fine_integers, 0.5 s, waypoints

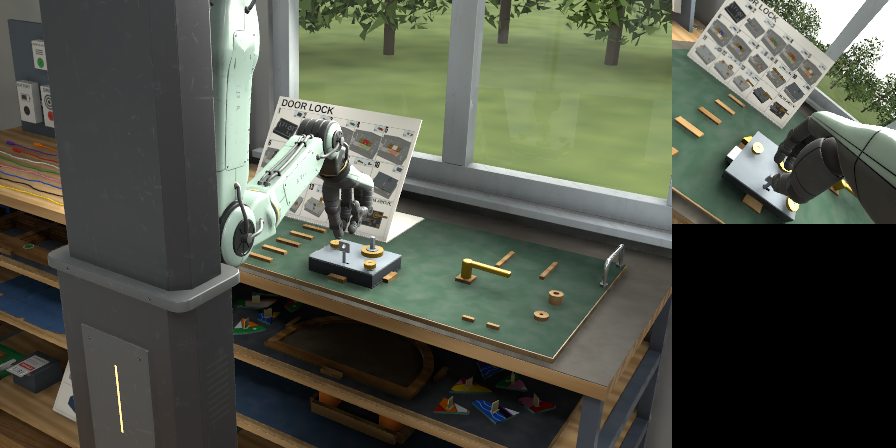R 488 64 122, 4 2 -100, 100 4 4, 15, tips 19 39 148, 31 73 150, 8 73 149, -14 48 80. Base. Camera -800 -758 735, 78 51 -37, 55 -83 1
48774,6419,12174,21661,22528,671,1530,1895,3882,14843,3085,7321,14970,812,7323,14913,-1358,4838,7964,0,0,0

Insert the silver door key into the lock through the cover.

55081,13150,11488,21945,22356,250,2617,1901,3338,14840,3087,7882,14972,812,7881,14917,-1355,4838,7975,-1,0,0
